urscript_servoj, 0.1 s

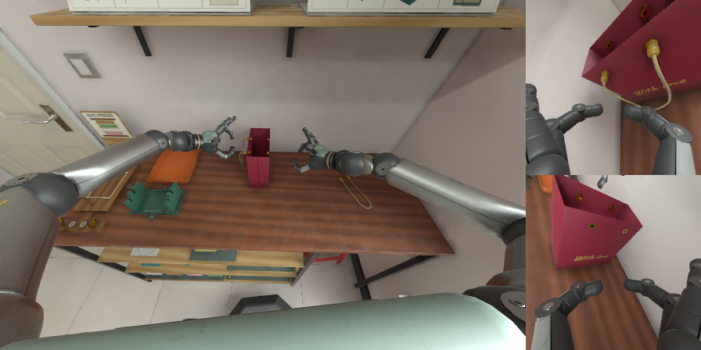R joints 44 64 -59 111 -21 -13 123, 646 -192 177, 71 53 -46, 70 -44 56, 26, tips 0 -23 129, 23 102 129, 0 21 130, -23 102 129. L joints 74 36 -88 67 -20 27 99, 755 67 170, 39 -82 -41, -65 7 -76, 26, tips 0 23 129, 23 -103 129, 0 -21 130, -23 -103 129. Torso joints 764. Base. Camera 133 -8 667, 65 -6 -76, -9 -100 0
servoj([0.7752, 1.1220, -1.0234, 1.9378, -0.3679, -0.2194, 2.1494]) # right
rq_move(202) # right
set_thumb([0.000, -0.023, 0.129]) # right
set_index([0.023, 0.102, 0.129]) # right
set_middle([0.000, 0.021, 0.130]) # right
set_ring([-0.023, 0.102, 0.129]) # right
servoj([1.2844, 0.6289, -1.5409, 1.1680, -0.3553, 0.4683, 1.7290]) # left
rq_move(202) # left
set_thumb([0.000, 0.023, 0.129]) # left
set_index([0.023, -0.103, 0.129]) # left
set_middle([0.000, -0.021, 0.130]) # left
set_ring([-0.023, -0.103, 0.129]) # left
set_torso([0.764])
set_base([0.000, 0.000, 0.0000])

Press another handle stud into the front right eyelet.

servoj([0.6957, 1.1717, -1.0112, 2.0223, -0.2492, -0.3839, 2.1985]) # right
rq_move(203) # right
set_middle([0.000, 0.022, 0.131]) # right
servoj([1.3129, 0.5225, -1.5510, 1.0080, -0.3975, 0.5276, 1.7400]) # left
set_thumb([0.000, 0.024, 0.130]) # left
set_middle([0.000, -0.021, 0.131]) # left
set_ring([-0.023, -0.104, 0.129]) # left
set_base([0.000, 0.000, 0.0005])
